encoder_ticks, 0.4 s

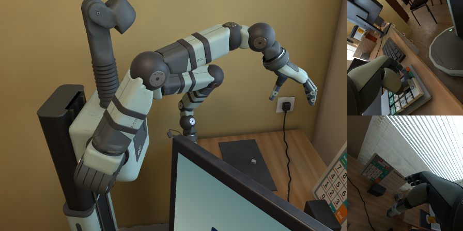R joints 155 -15 33 60 39 -53 -4, 562 14 564, 0 0 -100, 100 0 0, 81, tips 13 -10 103, 18 89 104, 3 90 105, -11 90 102. L joints 91 28 -32 117 -68 4 -123, 238 288 26, 1 0 -100, -29 96 0, 0, tips 14 -33 89, 16 -42 90, 5 -36 57, -8 -34 51. Torso joints 738. Base. Camera 402 -822 1065, -16 81 -56, 99 16 -6
3813,1879,2421,2726,2493,1442,1999,81,13,-10,103,18,89,104,3,90,105,-11,90,102,3080,2363,1685,3376,1279,2088,644,0,14,-33,89,16,-42,90,5,-36,57,-8,-34,51,738,0,0,2048

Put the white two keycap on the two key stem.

3815,1881,2422,2728,2493,1443,1998,81,13,-10,103,18,89,104,3,90,105,-11,90,102,3140,2361,1663,3384,1281,2088,712,7,14,-23,91,14,-56,92,5,-36,62,-8,-34,55,738,0,0,2048
